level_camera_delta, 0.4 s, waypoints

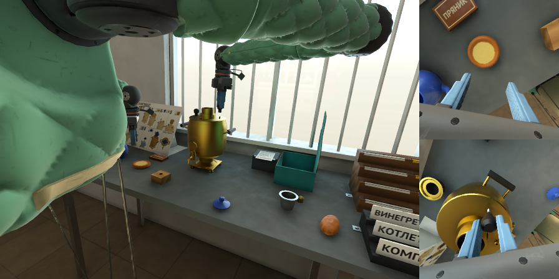R 53 120 958, -4 100 -2, 32 -1 -95, 25. L -344 296 941, 1 100 -1, 24 -1 -97, 59. Base. Camera 437, 1 28 96, 100 -3 0

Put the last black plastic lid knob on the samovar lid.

R500510500500500500492 L500500500500500500500 B500500500
